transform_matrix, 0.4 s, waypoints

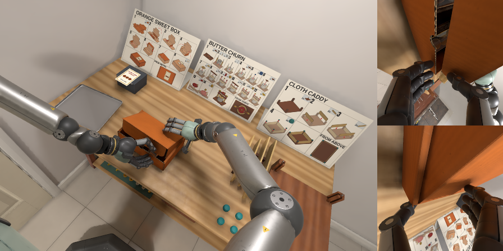R 676 19 95, 13 66 -74, -35 73 58, 92, tips 0 -56 145, 23 56 146, 0 54 147, -23 54 147. L 515 46 103, 57 -60 -56, 68 -3 73, 26, tips 0 22 143, 23 -21 146, 0 -22 146, -23 -21 147. Base. Camera 193 -161 828, 59 17 -79, 49 -85 19
right matrix: -0.926 -0.354 0.132 0.676 -0.186 0.730 0.658 0.019 -0.329 0.584 -0.742 0.095; gripper: 0.092; thumb: 0.000 -0.056 0.145; index: 0.023 0.056 0.146; middle: 0.000 0.054 0.147; ring: -0.023 0.054 0.147
left matrix: 0.455 0.680 0.575 0.515 0.799 -0.027 -0.601 0.046 -0.393 0.732 -0.556 0.103; gripper: 0.026; thumb: 0.000 0.022 0.143; index: 0.023 -0.021 0.146; middle: 0.000 -0.022 0.146; ring: -0.023 -0.021 0.147
base: 0.000 0.000 0.000

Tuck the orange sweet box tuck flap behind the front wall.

right matrix: -0.868 -0.439 0.233 0.670 -0.247 0.788 0.564 0.024 -0.431 0.432 -0.792 0.082; index: 0.023 0.054 0.147
left matrix: 0.437 0.701 0.563 0.496 0.805 -0.026 -0.593 0.053 -0.401 0.713 -0.575 0.081; gripper: 0.034; thumb: 0.000 0.029 0.145; index: 0.023 -0.022 0.146; ring: -0.023 -0.022 0.146
